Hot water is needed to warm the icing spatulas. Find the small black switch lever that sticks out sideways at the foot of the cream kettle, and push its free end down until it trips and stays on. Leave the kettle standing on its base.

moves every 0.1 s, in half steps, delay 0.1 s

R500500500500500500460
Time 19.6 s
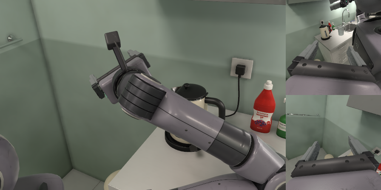C530 R476562398468516593585461536094e551596338 L386591358590518538531532411094e308647339

R508512506496502498460
R522528513490502495460
R538550523483504493500
R552570532478508490460
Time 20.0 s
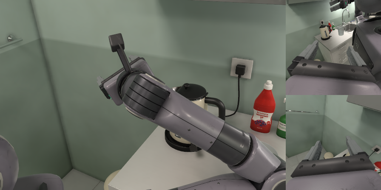C530 R479566400469521593584461537064e551599341 L386591358590518538531532411094e308647339

R557582538474510488460
R558584540473510487460e466586574
R562586539471510485476e481572524
R563586536471510485500e493558492
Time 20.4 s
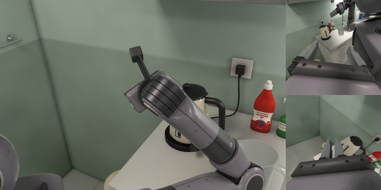C530 R491584408477541588583461540014e545619362 L386591358590518538531532411094e308647339

R563584536473510487500e500548476
R561584537473510487500e507538465
R560582536473510487500e512522458
R563584536473510487500e515510453
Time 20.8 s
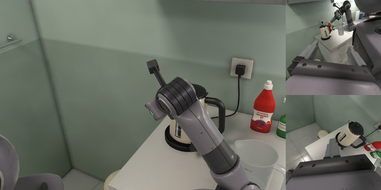C530 R505603416487560579582461543000e545631358 L386591358590518538531532411094e308647339

R561584537473508487500e511504464
R558582537473508487500
R555582537473508487500
R555582537473508487500
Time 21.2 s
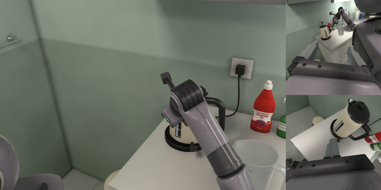C530 R518621425498576564581463546000e547633350 L386591358591518538531532411094e308647339

R555584537473510487500
R551582538473508487500
R544574536475506487500
R536564532480506489500
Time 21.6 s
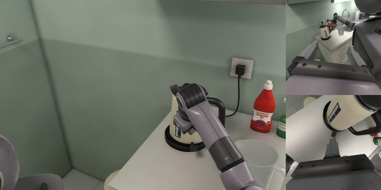C530 R529640433510588546580465549000e548629350 L386591358590518538531532411094e308647339

R525552529485506492500
R514538522489504494500
R507522515492502497500
hold
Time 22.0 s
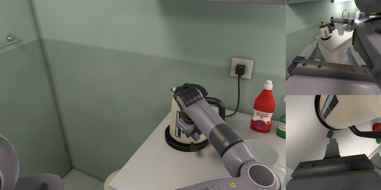C530 R534651438517592535580466550000e549616352 L386591358590518538532532411094e308647339

hold
hold
R498502501
R498512507
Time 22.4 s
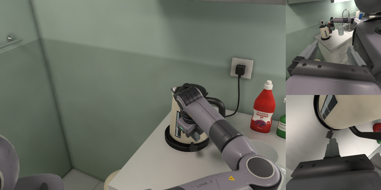C530 R535651439517592535580466550000e549611353 L386591358590518538531532411094e308647339

R497522515
R497532518
R497538515
R499540511501500502500
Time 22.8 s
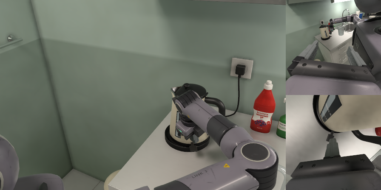C530 R534656442517592535580466550000e548604354 L386591358590518538531532411094e308647339

R499536508
R498532504
R498528501
R500522500
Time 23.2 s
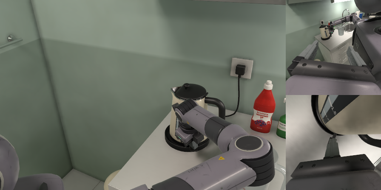C530 R534664444517592535580466550000e547601357 L386591358590518538531532411094e308647339

R500518500
R500510500
hold
hold
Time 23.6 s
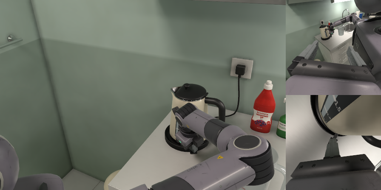C530 R534667444517592535580466550000e547601357 L386591358590518538531532411094e308647339

R501480492
R497458481499500498540
R487438469502500499540
R479428457502500499540e509600477
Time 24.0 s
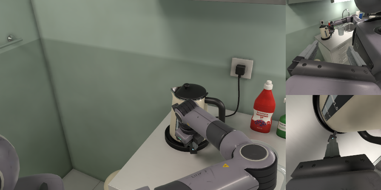C530 R534661441517592535580466550000e548605355 L386591358591518538531532411094e308647339

R474428448500500500540e498570489
R475434440499502498540e496542493
R475446450499502498540
R482464460499502498525
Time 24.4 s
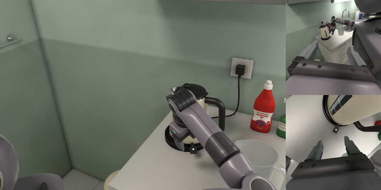C530 R527646429517592536580466549080e549623351 L386591358591518538531532410094e308647339

R490482479
hold
R500500500
hold
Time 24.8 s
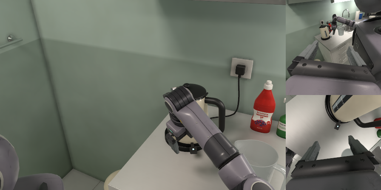C530 R525642425518592536580466549094e549625350 L386591358591518538531532411094e308647339

hold
hold
hold
hold
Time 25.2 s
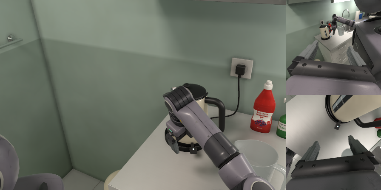C530 R525642425518592535580466549094e549624350 L386591358590518538531532411094e308647339

hold
hold
hold
hold
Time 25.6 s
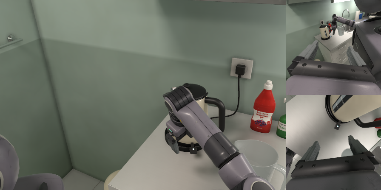C530 R525642425518592535580466549094e549624350 L386591358590518538531532411094e308647339

done
